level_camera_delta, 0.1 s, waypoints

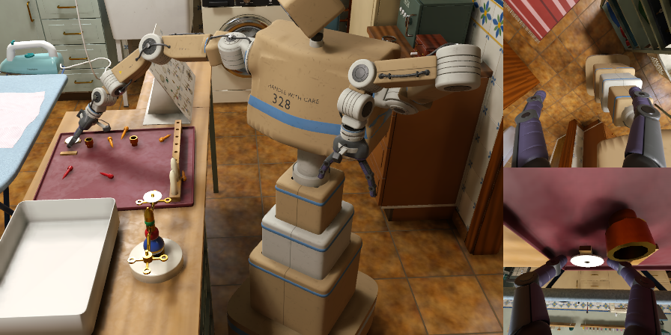R -687 1073 1699, -64 77 3, -5 0 -100, 62, tips 0 -40 146, 0 39 146. L 239 853 1119, 0 100 0, -84 0 54, 126, tips 0 75 146, 0 -74 147. Base. Camera 1894, -1 58 81, 100 1 0

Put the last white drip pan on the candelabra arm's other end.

R500499500500500500495t500505500i500495500 L500500500 B500500500
